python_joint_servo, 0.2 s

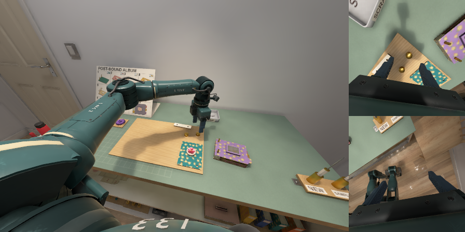R joints 15 126 0 120 129 -86 24, 304 -372 252, 0 0 -100, 0 -100 0, 110. L joints 90 28 -91 75 -89 89 -1, 554 156 70, 0 0 -100, -73 -68 1, 68. Torso joints 309. Base. Head 29 36. Camera 106 43 453, 71 39 -59, 49 -87 0
right.servo_j([0.259, 2.202, -0.001, 2.093, 2.244, -1.507, 0.415])
right.gripper.move(0.110)
left.servo_j([1.569, 0.496, -1.588, 1.301, -1.561, 1.553, -0.014])
left.gripper.move(0.068)
torso.move(0.309)
base.move(0.000, 0.000, 0.000)
head.move(0.507, 0.629)

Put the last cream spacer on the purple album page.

left.servo_j([1.559, 0.577, -1.587, 1.255, -1.568, 1.548, -0.437])
